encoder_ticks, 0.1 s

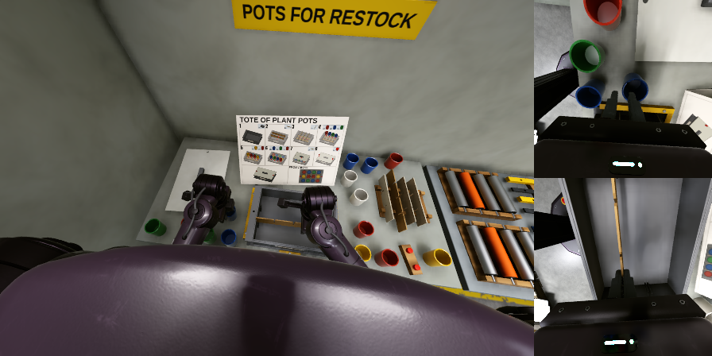R joints -8 17 -40 118 31 -103 -78, 326 -98 109, 0 -2 -100, 100 0 0, 2. L joints -22 6 -11 121 11 -98 -89, 331 190 98, 0 0 -100, 100 -1 0, 18. Torso joints 878. Base. Camera 119 8 753, 50 7 -86, 13 -99 0
1958,2245,1594,3390,2405,873,1157,2,1795,2118,1925,3428,2177,931,1034,18,878,0,0,2048

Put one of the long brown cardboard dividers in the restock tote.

1917,2215,1633,3367,2410,923,1109,0,1796,2118,1925,3428,2177,931,1034,18,878,0,0,2048
